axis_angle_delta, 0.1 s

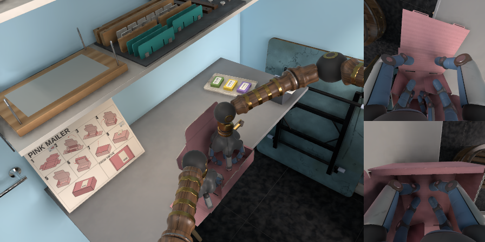R 730 -63 921, 0 0 -100, -71 70 0, 38, tips 0 -29 179, 30 0 179, 0 29 179, -30 1 179. L 711 124 939, 17 -23 -96, 50 86 -11, 79, tips 0 50 179, 50 0 179, 0 -49 179, -48 1 179. Base. Camera 219 594 1940, 56 -48 -67, -73 -67 -13

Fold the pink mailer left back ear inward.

right position: -0.1 0.0 -1.1; rotation: 0.88 0.45 -0.18 0.1; gripper: 4.3; thumb: 0.0 -0.2 0.1; index: -0.1 0.1 0.1; middle: 0.1 0.3 0.1; ring: 0.0 -0.1 0.1
left position: 0.3 -1.3 -0.3; rotation: 0.58 -0.02 -0.81 6.2; gripper: 8.0; thumb: 0.0 0.0 0.1; index: 0.0 0.0 0.0; middle: 0.0 -0.1 0.0; ring: -0.2 -0.2 0.0
base: 0.0 0.0 0.0
